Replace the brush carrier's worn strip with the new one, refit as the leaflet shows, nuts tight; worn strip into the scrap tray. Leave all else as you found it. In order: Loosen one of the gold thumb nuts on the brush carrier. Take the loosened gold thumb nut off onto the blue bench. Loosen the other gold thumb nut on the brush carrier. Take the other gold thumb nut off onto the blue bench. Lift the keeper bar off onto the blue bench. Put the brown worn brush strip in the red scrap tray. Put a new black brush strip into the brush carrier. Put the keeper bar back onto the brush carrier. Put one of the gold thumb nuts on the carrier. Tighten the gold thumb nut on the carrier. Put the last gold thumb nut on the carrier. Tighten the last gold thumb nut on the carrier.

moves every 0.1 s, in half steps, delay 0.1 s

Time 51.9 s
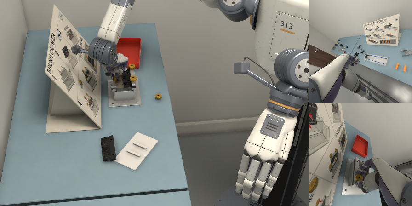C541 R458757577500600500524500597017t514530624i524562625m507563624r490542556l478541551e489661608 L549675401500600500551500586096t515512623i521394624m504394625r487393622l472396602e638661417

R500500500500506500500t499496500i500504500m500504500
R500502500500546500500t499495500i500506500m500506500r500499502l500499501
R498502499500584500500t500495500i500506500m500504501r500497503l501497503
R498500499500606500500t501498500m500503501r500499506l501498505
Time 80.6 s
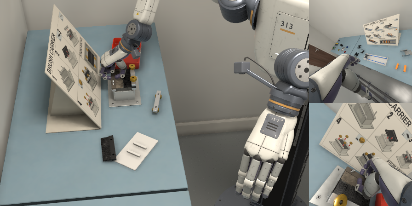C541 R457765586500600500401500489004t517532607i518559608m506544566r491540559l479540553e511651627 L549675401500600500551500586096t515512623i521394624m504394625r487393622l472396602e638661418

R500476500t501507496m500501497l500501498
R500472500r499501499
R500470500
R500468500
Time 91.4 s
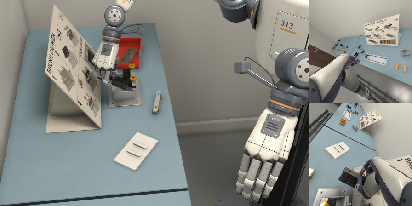C541 R459747561499600498464497407004t518533606i518559609m506545563r490542556l478542551e511649626 L549675401500600500551500586096t515512623i521394624m504394625r487393622l472396602e638661417

R493504574503592500500
R493510574501592498500
R493516574501592498500e477454453
R495524568502582497500e468474456
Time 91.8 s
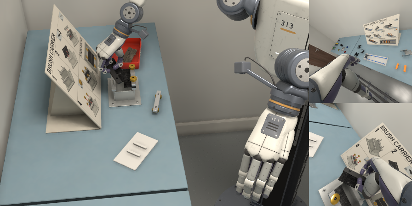C541 R458748577499600499414499449004t518533606i518559609m506545563r490542556l478542551e514634622 L549675401500600500551500586096t515512623i521394624m504394625r487393622l472396602e638661417

R495534554501564498500e462500467
R497536535501542498500e467516483
R497532515501518498500e478522493
R498518503e488516499
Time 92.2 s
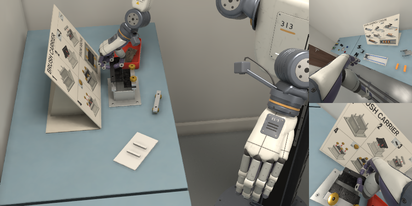C541 R457755587501600500401501488004t518533606i518559609m506545563r490542556l478542551e507632616 L549675401500600500551500586096t515512623i521394624m504394625r487393622l472396602e638661418

R501508498e494508501
Re499504502
hold
hold
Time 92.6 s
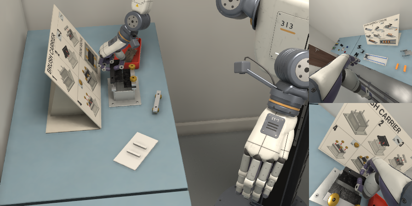C541 R457757587501600500401501488004t518533606i518559609m506545563r490542556l478542551e506634616 L549675401500600500551500586096t515512623i521394624m504394625r487393622l472396602e638661418

R499500502490500500500
R499504502474498501500e544532552
R502508504472496501500
R505510504483498500500
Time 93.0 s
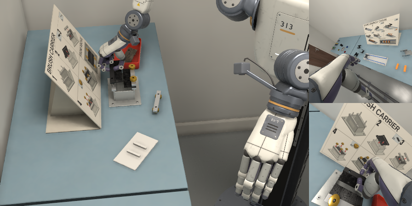C541 R457757587500599489401499487004t518533606i518559609m506545563r490542556l478542551e510637621 L549676401500600500551500586096t515512623i521394624m504394625r487393622l472396602e638662418

R502508501
R497504498
R497502498
R500502500
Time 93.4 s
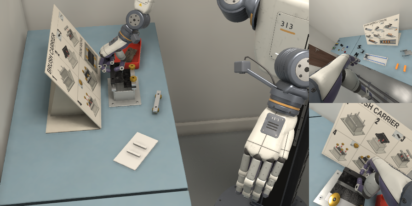C541 R457759587501599484401499487004t518533606i518559609m506545563r490542556l478542551e514642626 L549675401500600500551500586096t515512623i521394624m504394625r487393622l472396602e638662418

R502502504
R503502502
hold
R500502497
